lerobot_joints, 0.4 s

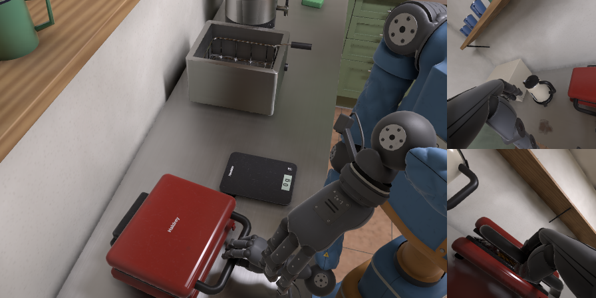R joints 17 0 -50 52 -76 -97 117, 468 -228 76, 49 -66 -57, 33 -46 82, 0, tips 16 37 123, 24 57 125, 6 51 122, -14 43 57. L joints 103 14 -90 103 -114 90 -91, 475 -16 449, 0 0 -100, -100 0 0, 96, tips 17 13 122, 29 -106 123, 6 -107 125, -18 -107 121. Torso joints 629. Camera 728 185 991, -34 -59 -73, -87 50 0
{"right_j1.pos": 16.7, "right_j2.pos": -0.2, "right_j3.pos": -50.0, "right_j4.pos": 51.7, "right_j5.pos": -75.7, "right_j6.pos": -96.7, "right_j7.pos": 117.0, "right_grip.pos": 0, "right_thumb_x.pos": 16.5, "right_thumb_y.pos": 37.3, "right_thumb_z.pos": 123.0, "right_index_x.pos": 24.4, "right_index_y.pos": 56.9, "right_index_z.pos": 124.9, "right_middle_x.pos": 5.6, "right_middle_y.pos": 51.4, "right_middle_z.pos": 122.2, "right_ring_x.pos": -13.6, "right_ring_y.pos": 42.9, "right_ring_z.pos": 56.6, "left_j1.pos": 103.1, "left_j2.pos": 13.6, "left_j3.pos": -89.8, "left_j4.pos": 102.7, "left_j5.pos": -114.1, "left_j6.pos": 89.9, "left_j7.pos": -91.0, "left_grip.pos": 100, "left_thumb_x.pos": 16.8, "left_thumb_y.pos": 12.6, "left_thumb_z.pos": 122.0, "left_index_x.pos": 29.1, "left_index_y.pos": -105.9, "left_index_z.pos": 123.5, "left_middle_x.pos": 5.6, "left_middle_y.pos": -106.9, "left_middle_z.pos": 124.6, "left_ring_x.pos": -18.0, "left_ring_y.pos": -107.0, "left_ring_z.pos": 121.0, "t1.pos": 629.1}

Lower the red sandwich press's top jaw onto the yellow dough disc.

{"right_j1.pos": 16.6, "right_j2.pos": -0.3, "right_j3.pos": -49.9, "right_j4.pos": 51.7, "right_j5.pos": -75.4, "right_j6.pos": -96.5, "right_j7.pos": 116.6, "right_grip.pos": 18, "right_thumb_x.pos": 16.5, "right_thumb_y.pos": 27.1, "right_thumb_z.pos": 122.9, "right_index_x.pos": 25.5, "right_index_y.pos": 67.3, "right_index_z.pos": 124.1, "right_middle_x.pos": 5.6, "right_middle_y.pos": 64.5, "right_middle_z.pos": 122.8, "right_ring_x.pos": -13.6, "right_ring_y.pos": 41.9, "right_ring_z.pos": 60.1, "left_j1.pos": 103.1, "left_j2.pos": 13.6, "left_j3.pos": -89.8, "left_j4.pos": 102.6, "left_j5.pos": -114.1, "left_j6.pos": 89.9, "left_j7.pos": -91.0, "left_grip.pos": 100, "left_thumb_x.pos": 16.8, "left_thumb_y.pos": 12.6, "left_thumb_z.pos": 122.0, "left_index_x.pos": 29.1, "left_index_y.pos": -105.9, "left_index_z.pos": 123.5, "left_middle_x.pos": 5.6, "left_middle_y.pos": -106.9, "left_middle_z.pos": 124.6, "left_ring_x.pos": -18.0, "left_ring_y.pos": -107.0, "left_ring_z.pos": 121.0, "t1.pos": 629.1}
